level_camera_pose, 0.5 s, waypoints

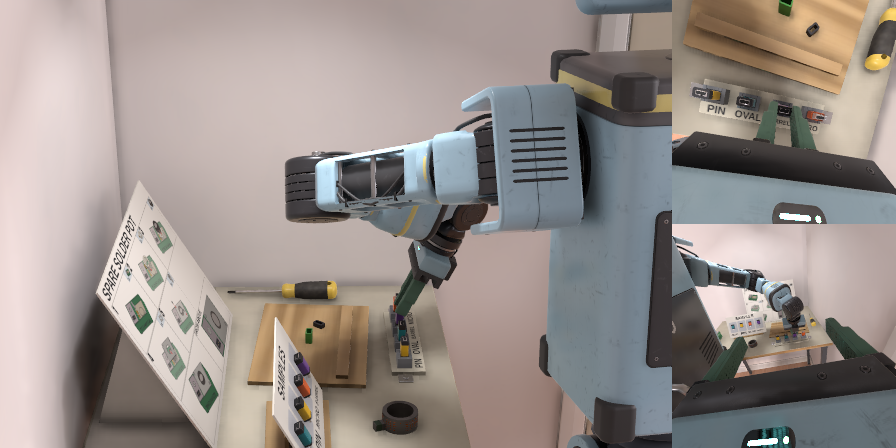R 549 603 1672, -99 10 3, 2 -7 100, 110. L 119 892 1708, -43 90 -1, -3 -1 100, 19. Base. Camera 955, 0 40 92, 100 -1 0
R637651668401510503502493600110 L530723677457590499497499600019 B500500500

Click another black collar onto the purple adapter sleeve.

L530723677456590499497499600010
